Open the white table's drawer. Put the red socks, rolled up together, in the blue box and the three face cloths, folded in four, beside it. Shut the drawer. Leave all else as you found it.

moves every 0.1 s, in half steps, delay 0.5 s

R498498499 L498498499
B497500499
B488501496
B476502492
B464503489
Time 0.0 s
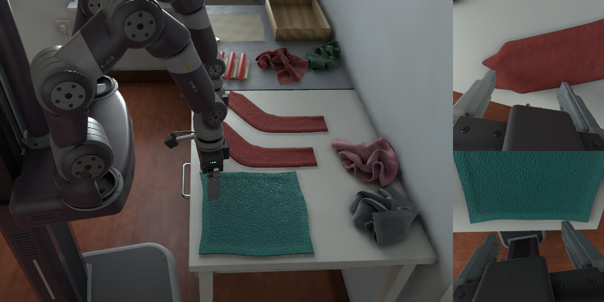C543 R492696431500600500522500402094e461578415 L493716512501600500521500402094e463596505

B455504486
B447505483
B441506481
B437506481
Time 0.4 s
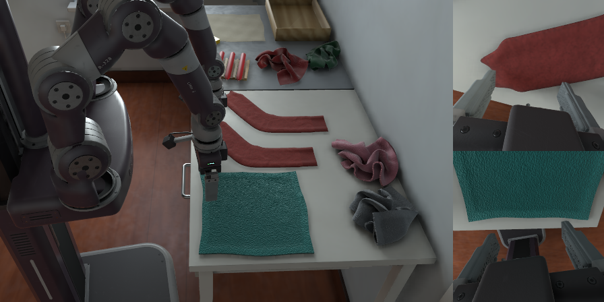C543 R488696429500600500521500402094e455577414 L489716510500600500520500402094e459595504

B436506480
B437506480
B440505481
B446505483
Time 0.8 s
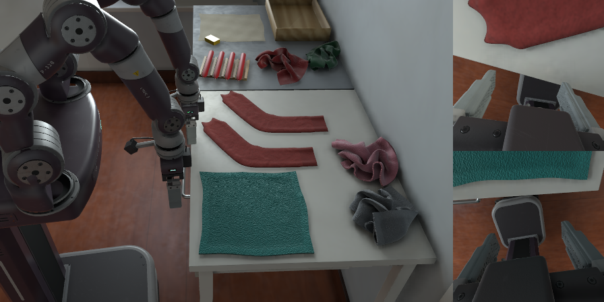C543 R463696422500600500516500401094e431577409 L469716503500600500515500401094e439595498

B454504485
B463503488
B474502492
B485501496
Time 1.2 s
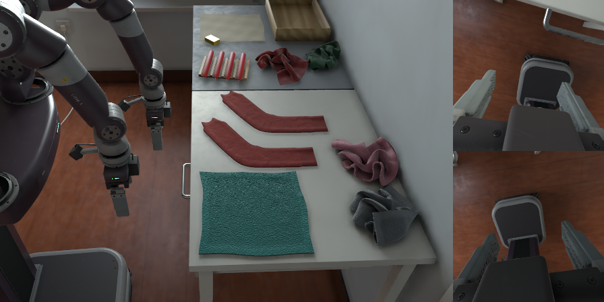C543 R437696417500600500511500401094e408577405 L448716497501600500510500400094e421596494

hold
hold
hold
hold
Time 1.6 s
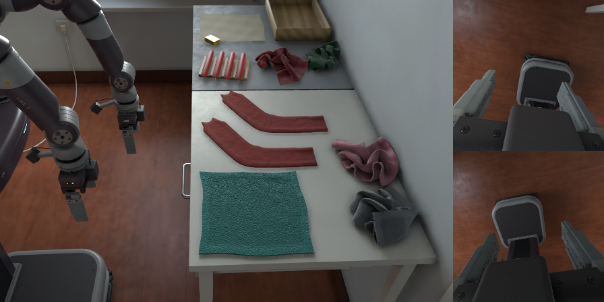C543 R417695413501600500506500400094e386578403 L431715493501600500505500400094e403596491

hold
L503504497499494496500
L512514493498490491496
L521522491499484487500
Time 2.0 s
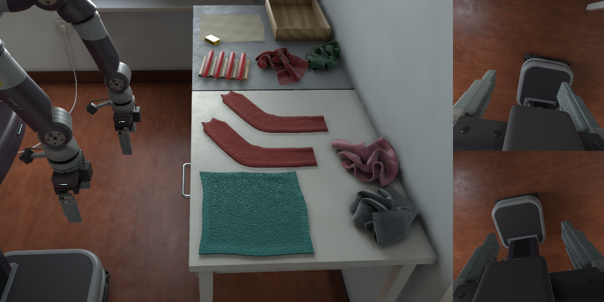C543 R416696412500600500506500400094e382578402 L429716492500600500505500400094e399596490

L525526490498480483494
L528528488498476481500
L526530486497474479497
L529528484496474476500
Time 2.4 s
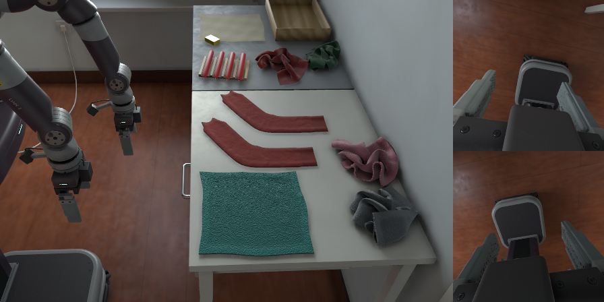C543 R415696413500600500506500400094e382577402 L430717492502600500508499400094e399596490

L528528486495474478497
L526524486493474478500
L524522485493474478497
L522522487493476478500
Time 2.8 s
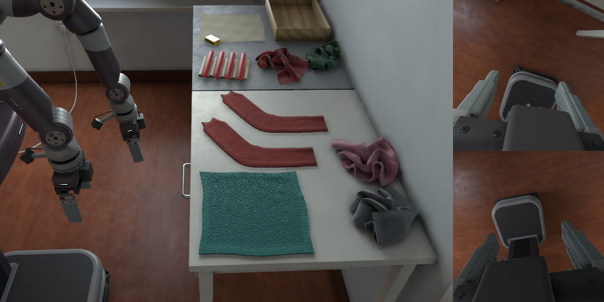C543 R415696413500600500506500400094e382577402 L436723489514599500524496403084e402601489

L521522489493476480496
Re502500500 L519518488491476479500e473542493
Re504500501 L520516486489476477497e485536492
L518516486487476476500e499528494
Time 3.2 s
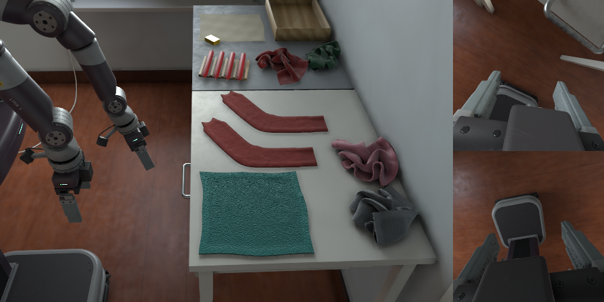C543 R415696413500600500506500400094e382577402 L443730486532595500543485411078e395613486

Re500500500 L515514487487478478497e506526491
L515512489487478478500e510522492
Re502500500 L515510491487478478497e513524491
Re504500501 L513510491485478478500e513526491
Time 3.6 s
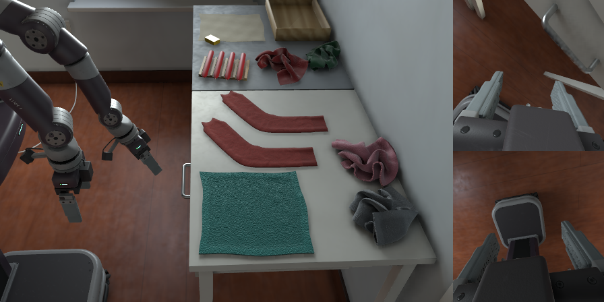C543 R415696412500600500506500400094e382577402 L447735484545589501554474420071e390620485

Re504498501 L513508491485480478497e513528491
L510506492485480478500e515526489
Re502500500 L508504494485480478496e513528489
Re504500501 L508502494483482477500e511530490
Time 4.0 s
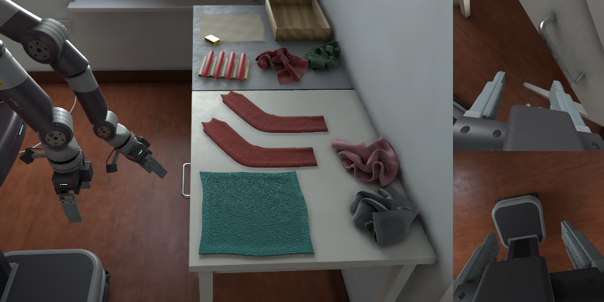C543 R415696412500600500506500400094e382577402 L451738481558581502561457434065e391626483

Re506500501 L508502494481484477497e513530491
Re506500501 L508500494481484477500e513530491
Re504498501 L505498495481484477497e509532490
L505496495481486477500
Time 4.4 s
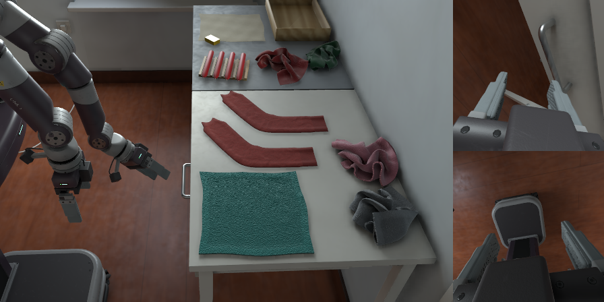C543 R415696412500600500506500400094e383577402 L454740479571571503562440450058e394632480

L505496495481486477497
L505494497479486476500
L505492497479490476497
L505490497481490479500
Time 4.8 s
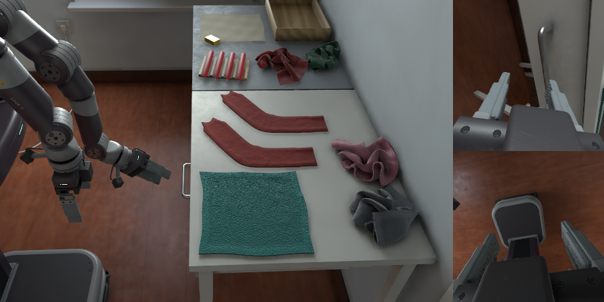C543 R415696413500600500506500400094e383577403 L456741478581558503556424468052e397638478

L502490499482492481500
L502490499485494484500
L500492498489494487500
hold
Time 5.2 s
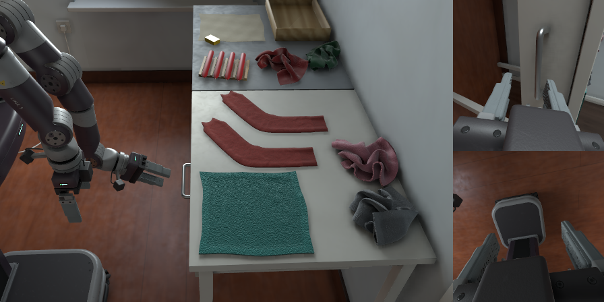C543 R415696412500600500506500400094e384577403 L457740477590544504544411486046e396646476

hold
hold
L506500501500500500497
L514502501500500500493
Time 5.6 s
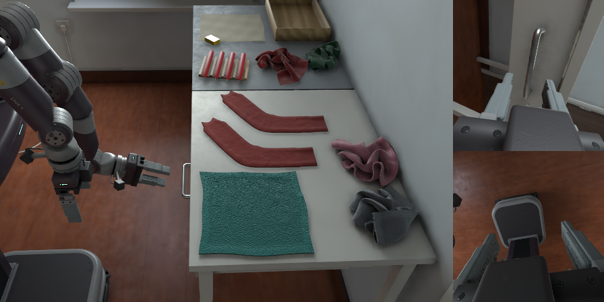C543 R415696412500600500506500400094e384577403 L458738477594532505533405500046e395651476

L522506501
L531508501500500500497
L535506500
L534508502500500500496
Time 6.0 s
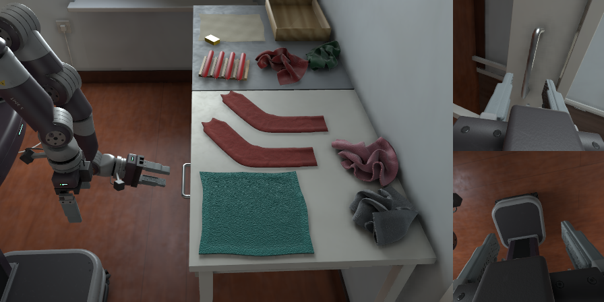C543 R415696412500600500506500400094e384577403 L458738476595531505531405502046e394652475

L533508502
L531508501
L525506500
L516502500
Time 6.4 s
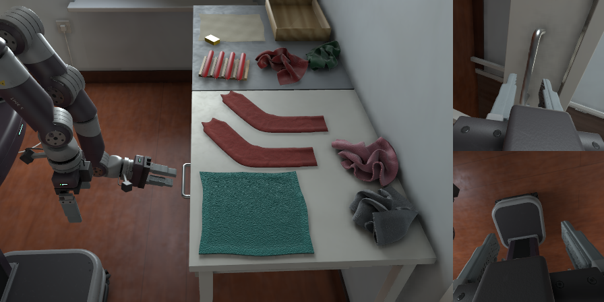C543 R415696412500600500506500400094e384577403 L465740477595531505531405502036e396654476

L508500502
hold
hold
hold
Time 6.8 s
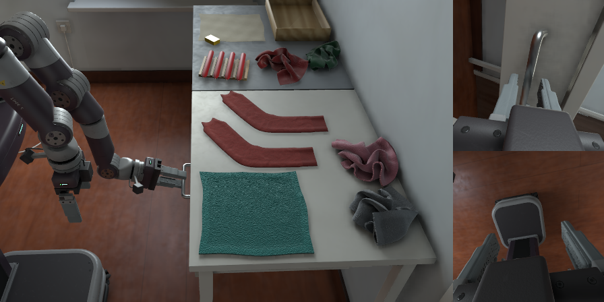C543 R415696412500600500506500400094e384576403 L473742477595531505531405502032e399658477

hold
hold
L498496500
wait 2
L498498500
hold
L498498500500502500468
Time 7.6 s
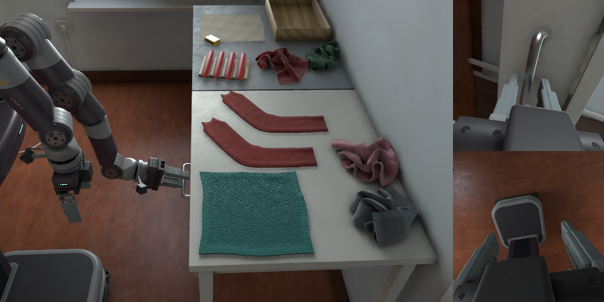C543 R415696412500600500506500400094e384577403 L474742477595531505531405502032e399659477

hold
hold
hold
hold
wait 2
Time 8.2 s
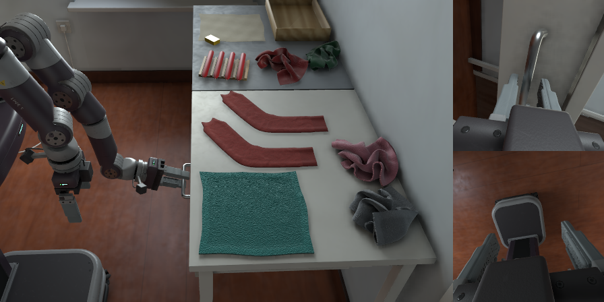C543 R415696412500600500506500400094e384577403 L474742477595531505531405501024e399658477

L494492501
L486492499
L471492499
L457492498
L451492496501500496500
L451492496
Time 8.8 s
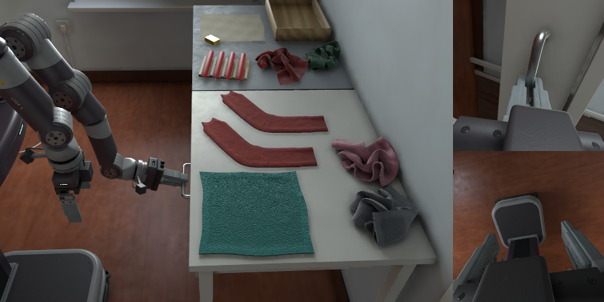C543 R415696412500600500506500400094e383576403 L473743477595532505532405502012e399658478

L451492496
L451492496
L451494498
L449494498501500496500
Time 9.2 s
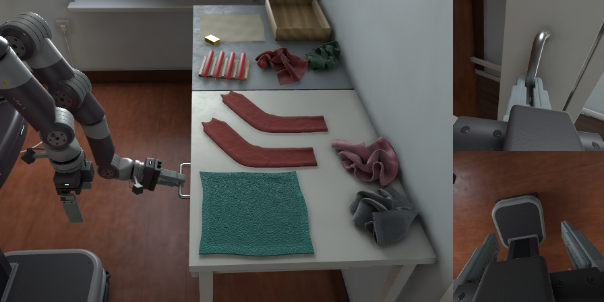C543 R416696413500600500506500400094e383576403 L470743477595532505531405502012e398658477

L449494498
L450494496
L450494496
L450494496
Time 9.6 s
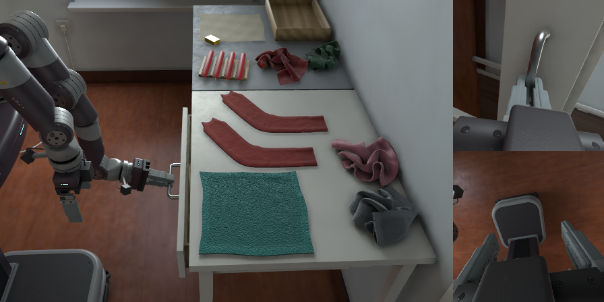C543 R416696413500600500506500400094e383576403 L461743476595531505531405502012e395657476

L450496496
L450496496
L450496496
L450496496
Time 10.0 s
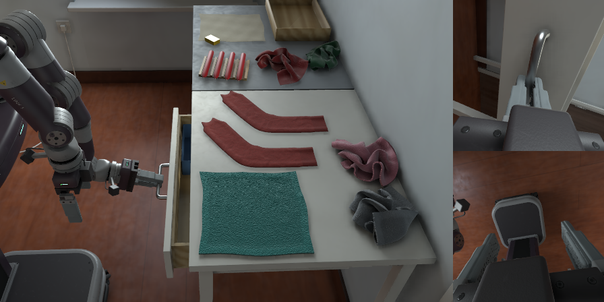C543 R415696413500600500506500400094e383576403 L453743476595530505529404502012e393657474

L450496496
L448496495
L448498495
L448498495
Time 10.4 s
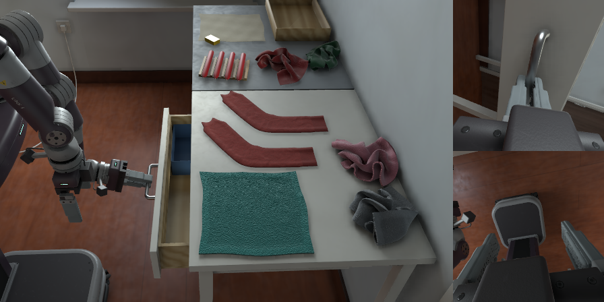C543 R415696413500600500506500400094e383576403 L443743476595529505529404502012e389658471

L460498496e490506483
L472498497
L474498498e502506484
L474498498e507508481
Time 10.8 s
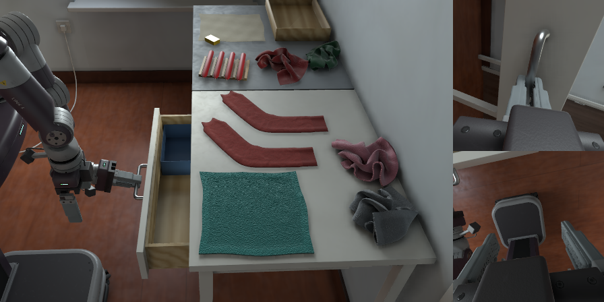C543 R415696413500600500506500400094e383576403 L436743475595529506529404502012e386658469

L474498498
Re502500500 L474498498e503508480
L472498497
Le500508484
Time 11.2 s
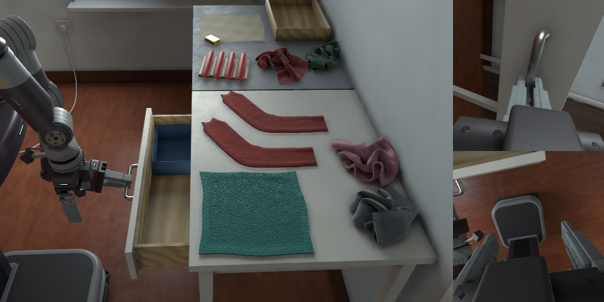C543 R415696413500600500506500400094e383577403 L430743475596529506529404502012e384659466

hold
hold
L498498500500500500500
hold
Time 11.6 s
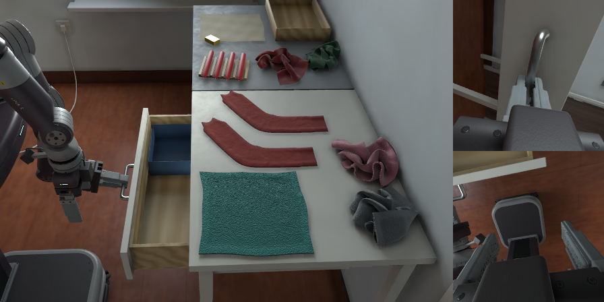C543 R415696413500600500506500400094e383577403 L426743475596529506529404502012e385660462

hold
hold
L500498500
hold
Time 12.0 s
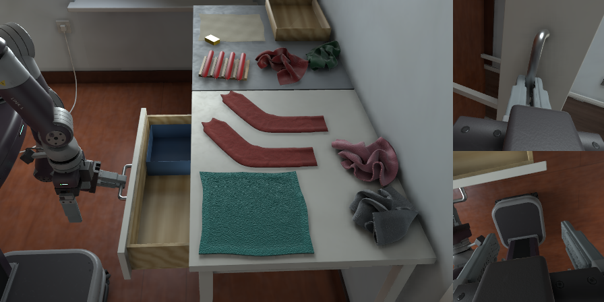C543 R415696413500600500506500400094e383577403 L425743475596529506529404502012e385661460

hold
hold
L500498500500500500520
hold
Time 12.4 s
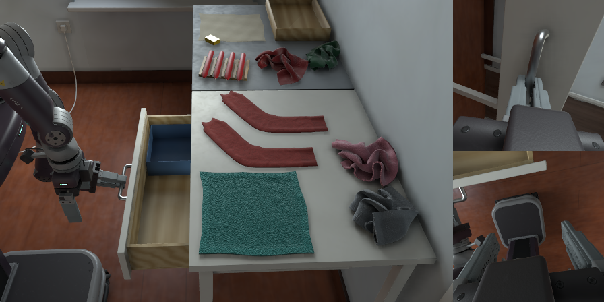C543 R415696412500600500506500400094e383577403 L425743475596529506529404502012e386661460

hold
hold
hold
hold
hold
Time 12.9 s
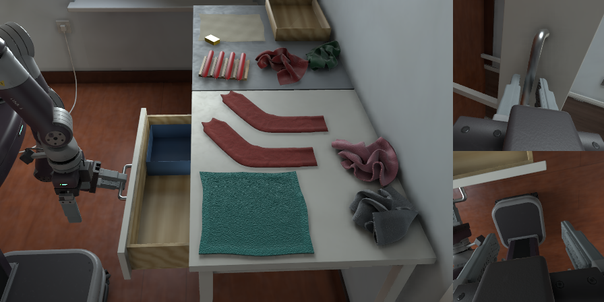C543 R415696412500600500506500400094e383577403 L425743474596529506529404502032e386661461

hold
L498500500500502500500e509502498
Re500502500 Le521510491
Le527512482
Re502500500 Le529514482
Re502500500 Le532516479
R500498500 L486496499
R506496499500500498500e502500500 L463494499e475512459
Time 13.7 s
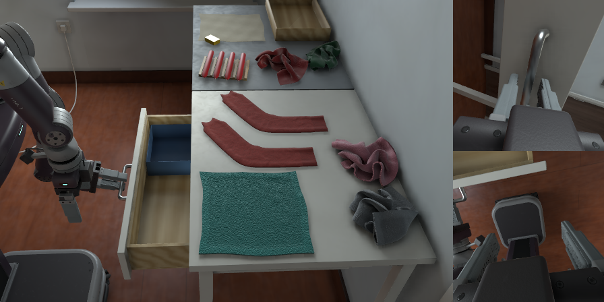C543 R415696412500600500506500400094e383577403 L425743474596529505529404502032e387661461

R506496499e504500499 L459492498500500498500e470514454
Re504500501 L478494499e492516467
Re504500501 Le514516479
Le520516484
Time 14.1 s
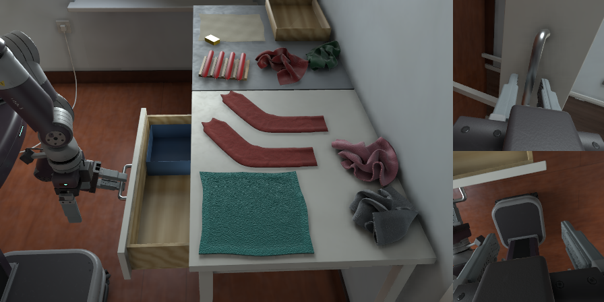C543 R415696412500600500506500400094e383577403 L425743474595529505529404502032e392664456

hold
R500498500500500498497 L494498501502500500500
R508496500 L477496501501500504500
R515494498501498496497 L470498503501502511497
